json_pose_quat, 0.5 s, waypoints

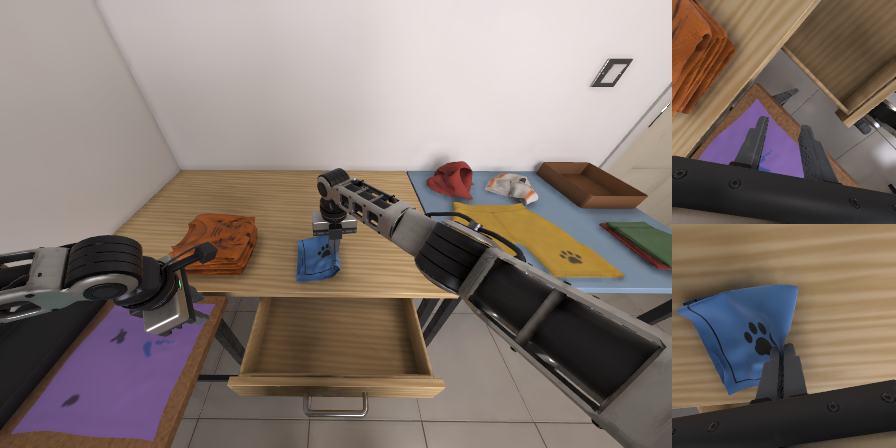R 554 4 852, 0 0 -100, 10 -99 0, 3. L 341 270 913, 26 0 -97, -84 -49 -22, 36. Base. Head 0 42. Camera 124 0 1330, 74 0 -67, 0 -100 0
{"right": {"position": [0.554, 0.004, 0.852], "rotation": [0.001, -0.999, -0.051, -0.001], "gripper": 0.003}, "left": {"position": [0.341, 0.270, 0.913], "rotation": [0.065, -0.857, 0.499, -0.113], "gripper": 0.036}, "base": [0.000, 0.000, 0.000], "head": [-0.001, 0.732]}

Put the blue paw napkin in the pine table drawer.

{"right": {"position": [0.535, 0.045, 0.940], "rotation": [0.112, -0.993, -0.031, -0.028], "gripper": 0.000}, "head": [-0.003, 0.732]}
